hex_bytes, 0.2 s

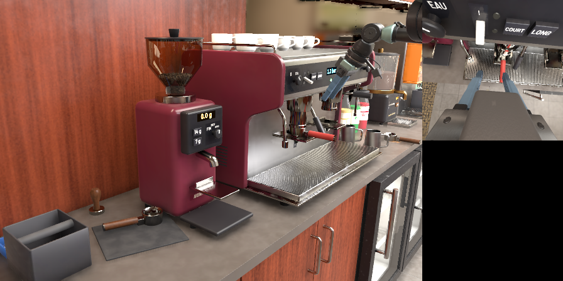R 402 212 1309, -38 86 34, 67 0 74, 46. Camera 586, 0 27 96, 100 0 0

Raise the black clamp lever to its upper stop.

76898A9777FF9737FB6CC
